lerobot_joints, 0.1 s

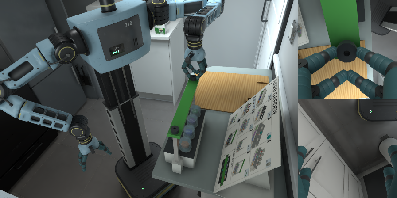R joints -10 83 -50 128 -141 52 149, 212 -320 -6, 0 0 -100, 0 100 0, 112, tips 19 -66 131, 19 66 131, -19 66 131, -19 -66 131. L joints 84 70 -84 139 -91 92 -87, 328 210 251, 0 0 -100, -92 -40 0, 21, tips 19 18 130, 19 -20 131, -19 -5 126, -19 4 125. Torso joints 906. Base. Camera 874 -361 761, -68 39 -62, 58 80 -14
{"right_j1.pos": -10.1, "right_j2.pos": 83.2, "right_j3.pos": -50.1, "right_j4.pos": 127.7, "right_j5.pos": -141.4, "right_j6.pos": 52.3, "right_j7.pos": 149.0, "right_grip.pos": 100, "right_thumb_x.pos": 18.6, "right_thumb_y.pos": -65.9, "right_thumb_z.pos": 131.2, "right_index_x.pos": 18.6, "right_index_y.pos": 65.7, "right_index_z.pos": 131.2, "right_middle_x.pos": -18.6, "right_middle_y.pos": 65.7, "right_middle_z.pos": 131.2, "right_ring_x.pos": -18.6, "right_ring_y.pos": -65.7, "right_ring_z.pos": 131.2, "left_j1.pos": 83.7, "left_j2.pos": 70.0, "left_j3.pos": -84.0, "left_j4.pos": 139.1, "left_j5.pos": -91.5, "left_j6.pos": 91.6, "left_j7.pos": -87.5, "left_grip.pos": 19, "left_thumb_x.pos": 18.9, "left_thumb_y.pos": 17.8, "left_thumb_z.pos": 129.8, "left_index_x.pos": 18.6, "left_index_y.pos": -19.9, "left_index_z.pos": 130.6, "left_middle_x.pos": -18.6, "left_middle_y.pos": -4.8, "left_middle_z.pos": 125.6, "left_ring_x.pos": -18.6, "left_ring_y.pos": 4.5, "left_ring_z.pos": 125.3, "t1.pos": 906.2, "forward.pos": 0.0, "left.pos": 0.0, "turn_left.pos": 0.0}

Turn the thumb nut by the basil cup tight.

{"right_j1.pos": -10.1, "right_j2.pos": 83.1, "right_j3.pos": -50.1, "right_j4.pos": 127.7, "right_j5.pos": -141.5, "right_j6.pos": 52.3, "right_j7.pos": 149.0, "right_grip.pos": 100, "right_thumb_x.pos": 18.6, "right_thumb_y.pos": -65.8, "right_thumb_z.pos": 131.2, "right_index_x.pos": 18.6, "right_index_y.pos": 65.7, "right_index_z.pos": 131.2, "right_middle_x.pos": -18.6, "right_middle_y.pos": 65.7, "right_middle_z.pos": 131.2, "right_ring_x.pos": -18.6, "right_ring_y.pos": -65.7, "right_ring_z.pos": 131.2, "left_j1.pos": 85.5, "left_j2.pos": 68.9, "left_j3.pos": -85.7, "left_j4.pos": 136.5, "left_j5.pos": -91.2, "left_j6.pos": 91.3, "left_j7.pos": -126.4, "left_grip.pos": 6, "left_thumb_x.pos": 18.6, "left_thumb_y.pos": -15.8, "left_thumb_z.pos": 110.0, "left_index_x.pos": 18.6, "left_index_y.pos": 29.0, "left_index_z.pos": 93.6, "left_middle_x.pos": -18.6, "left_middle_y.pos": 26.3, "left_middle_z.pos": 99.4, "left_ring_x.pos": -18.6, "left_ring_y.pos": -26.2, "left_ring_z.pos": 99.2, "t1.pos": 906.5, "forward.pos": 0.0, "left.pos": 0.0, "turn_left.pos": 0.0}
